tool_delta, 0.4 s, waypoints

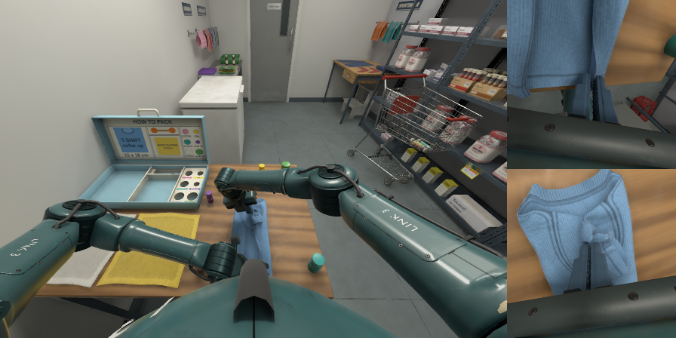R -17 566 386, 31 94 11, 95 -31 -2, 2. L 27 578 141, 47 88 0, 88 -47 0, 6. Base. Head 0 42. Camera 608, 0 67 74, 100 0 0

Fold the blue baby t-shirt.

R499495506499501500498 L500497503498500500502 B500500500
